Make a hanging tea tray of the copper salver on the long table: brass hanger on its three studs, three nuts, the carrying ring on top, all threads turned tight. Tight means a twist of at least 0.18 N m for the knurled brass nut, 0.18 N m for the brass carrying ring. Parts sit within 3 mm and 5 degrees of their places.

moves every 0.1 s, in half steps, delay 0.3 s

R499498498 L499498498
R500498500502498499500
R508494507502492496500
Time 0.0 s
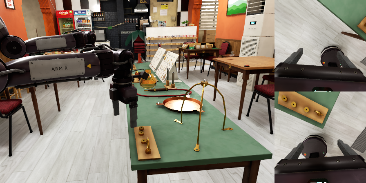C518 R487577403500600500555500417110e419518342 L435562512500600500555500417110e370512449

R520486520501480489500
R535478536504464482500
R544472550506452475500
R552462564505438468500
R554454577503426462500
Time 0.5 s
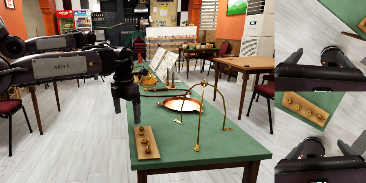C518 R491574408508600502568496427110e423517342 L435562512500600500555500417110e370512450

R553448585500416457500e562478502
R547446587494404454500e567474501 L498498497
R539446586489396450500e574468498
R530452581484390447500e579460494
R520462568477386447500
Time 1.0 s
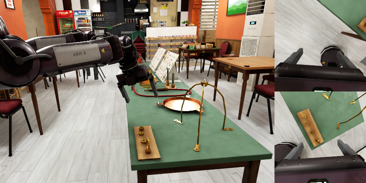C518 R506562430536591520593465492110e439512342 L435562512500600500555500417110e370512449

R514478545470384448500
R512494519464382450500
R517500492458386452500e575428485
R524500466452390454500e573418484
R534504436448396459500e564418481
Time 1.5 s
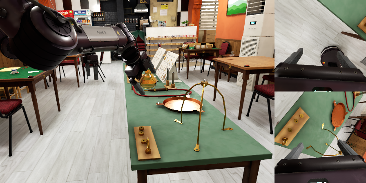C518 R512554446543579543534442574110e456502339 L435562512500600500555500417110e370512449

R540508408447404468500e554418478
R549506384448412475500e544420476
R551502364449420484500e535420470
R550496350453428491500e529424472
R547486342455438497500e519428470
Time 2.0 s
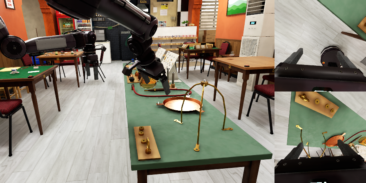C518 R521556430530586540433489574110e475481332 L435562512500600500555500417110e370512449

R535480343461448502500e514436472
R527474350468456507500e508444471
R519472361473462511500e506452478
R510470376477470513500e502460483
R502472395483478513500e501470489
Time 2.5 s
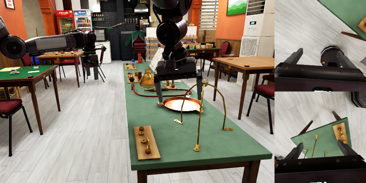C518 R534553388516597516403513520110e481460321 L435562512500600500555500417110e370512449

R497476414489482511500e503474490
R494480434492486509500
R494484454493492508500
R494490472495496504500
hold
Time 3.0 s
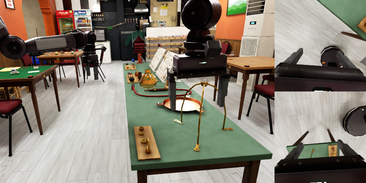C518 R536547357503600503400503494110e481449312 L435562512500600500555500417110e370512449

hold
R496498501500500500500
hold
hold
hold
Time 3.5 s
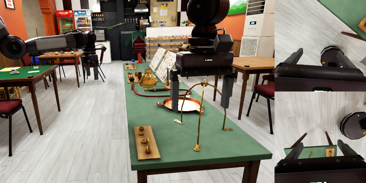C518 R536545352500600500400500490110e481448310 L435562512500600500555500417110e370512449

R496496501
R494494502
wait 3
L500498500
L506494501504500499500
L517486502508502497500
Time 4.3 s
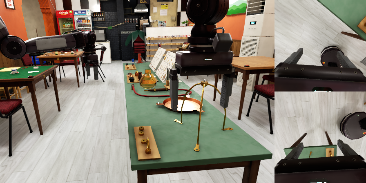C518 R535545352500600500400500491110e481447310 L435562512500600500555500417110e370512449

L527478502510502497500
L540468499515502496500
L553462497518504494500
L565456493523504490500
L573448484526506488500
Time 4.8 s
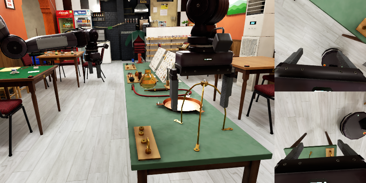C518 R535545352500600500400500491110e481447310 L442557512502600508554506416110e371511451

L582442475526508485500e509488515
L588438467527510482500e510486520
R494498499 L588436460528518481500e514482525
L585432459532526483500e514476535
L578434467537536489500e512468549
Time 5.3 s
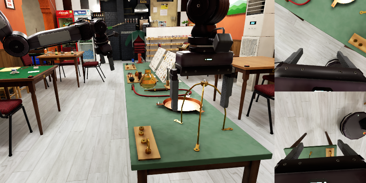C518 R536545352500600500400500491110e481447310 L462544507513595529551519416110e372509454

L561442478540546497500e508460562
L543458487542552505500e501452570
L521480494541554514500e497444571
L492504503537552522500e491438570
L465526514533546530500e486436567
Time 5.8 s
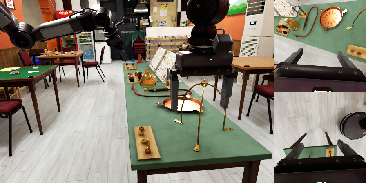C518 R535545352500600500400500491110e480447310 L483528498535578551525545414110e374502466

L444540523524540534500e485434559
L442544520511534530500e490430553
L453540501492528522500e499430544
L464534483475520514500e506434531
L468528472467510510500e512440521
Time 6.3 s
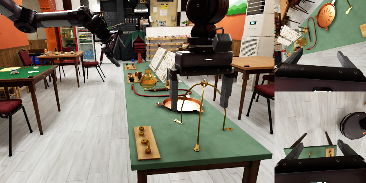C518 R535545352500600500400500491110e480447310 L478533500542571556475569432110e370485485

L461524469464502513500e513442517
L450520475465496517500e512442516
L441514485466490519500e510444513
L433510492469486522500e503454510
L431506496472484522500e503456508
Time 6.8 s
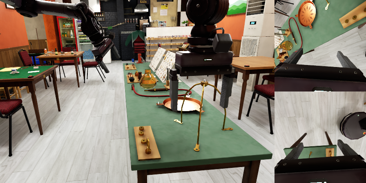C518 R535545352500600500400500491110e480447310 L467542495537587532458546422110e370467494

L430502498476482521500e502460506
L434496500480480520500e501464504
L440494501483480518500e504472502
L448492502485482517500e506476501
L457492500488484514500e507480499
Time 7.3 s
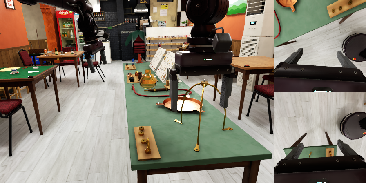C518 R535545352500600500400500491110e480447310 L447545493513599509467513406110e369452498

L467494500493488511500e502486499
L477494500495492506500e504494499
L486496501e504498499
L493498501498498501500e512498499
hold
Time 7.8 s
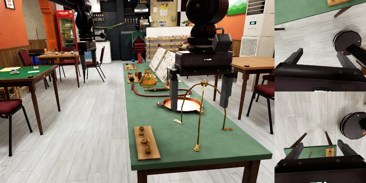C518 R535545352500600500400500490110e480447310 L437543494501600501479501402110e367447499

hold
hold
hold
L497498500
hold
L494498499
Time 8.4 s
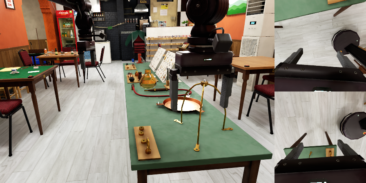C518 R535545352500600500400500491110e480447310 L436543494500600500480500402110e367446499

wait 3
B501501499
L497498500 B504505498
B508509496
B512513494
B515518492
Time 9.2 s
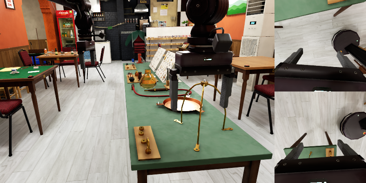C518 R535545352500600500400500491110e480447311 L436543494500600500480500402110e367446500

B518522490
B522525488
B526529486
B528532485
R498498501 B531535484
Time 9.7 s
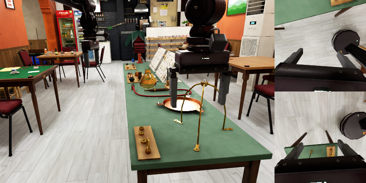C518 R536545359500600500400500493110e480447318 L441543503500600500478500403110e372446510

B534538482
B536541480
B538544479
B541547478
B543548477
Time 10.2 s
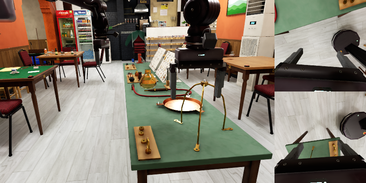C518 R539545374500600500400500500110e481447340 L454543524500600500471500404110e388446539

B544550477
B546551476
B547552475
B547553475
B547553475
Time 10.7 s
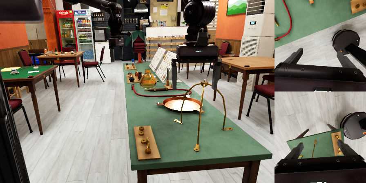C518 R545545394500600500400500509110e483447365 L473543551500600500463500407110e409446573

B548553474
B548553474
B547553475
B546552476
B545551476
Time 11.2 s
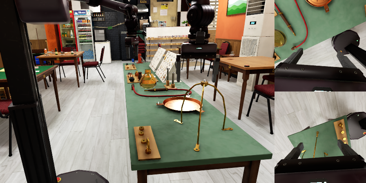C518 R552545413500600500402500518110e488447387 L495543576500600500454500411110e430446600

B544549477
B542548477
B540546478
B538543480
B536540481
